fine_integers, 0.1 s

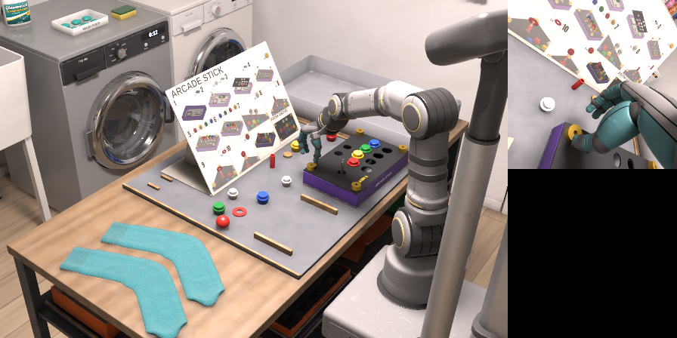R 454 -176 109, 0 0 -100, 94 -35 0, 37, tips 13 15 105, 18 64 106, 3 64 106. Base. Camera -305 1063 1023, 50 -66 -55, -79 -61 1
45363,-17605,10852,25772,17937,-53,3686,1259,1454,10464,1757,6406,10559,332,6394,10551,0,0,0

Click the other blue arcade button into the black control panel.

47431,-11774,10343,25927,17710,86,3693,1222,1448,10464,1753,6413,10556,336,6402,10547,4,-5,1
